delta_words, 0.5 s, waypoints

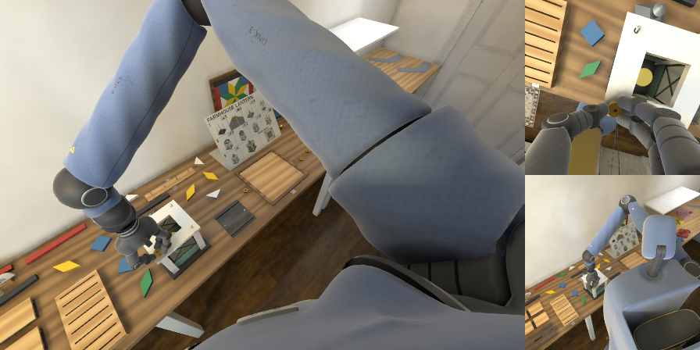R -340 696 254, 0 100 0, 52 -1 86, 11, tips 0 -17 175, 15 17 177, -15 17 177. Base. Camera 904, 0 77 64, 100 0 0

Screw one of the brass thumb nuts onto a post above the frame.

R left 1 away 2 cw 56 close 11t500517492i500487495m500486495 B500500500
